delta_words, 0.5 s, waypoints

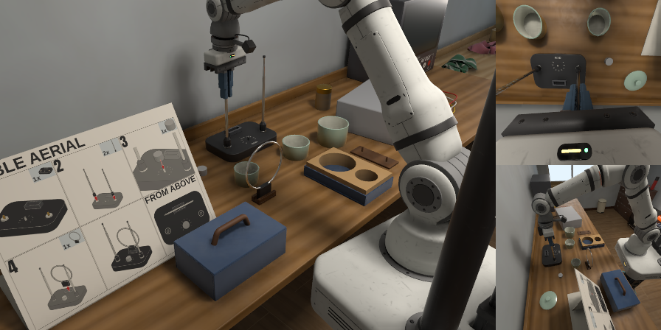R -58 458 1123, 0 100 0, -64 0 -76, 7. Camera 652, 0 52 85, 100 0 0

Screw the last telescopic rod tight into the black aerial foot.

R right 0 open 14
